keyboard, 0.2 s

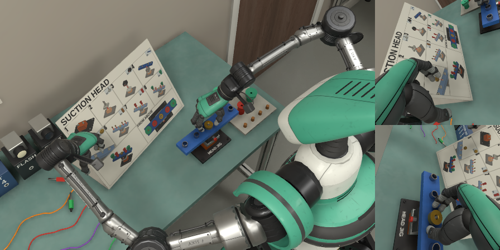R 64 1129 762, 0 100 2, -95 1 -32, 37, tips 15 21 124, 24 73 126, 6 72 125, -10 40 66, -21 39 59. L -280 1047 588, 0 100 1, -29 0 -96, 65, tips 15 -7 125, 24 -87 126, 7 -87 125, -10 -41 66, -21 -39 59. Base. Camera 2099, 0 83 56, 100 1 0

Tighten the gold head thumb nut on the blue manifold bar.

R> q17 l1
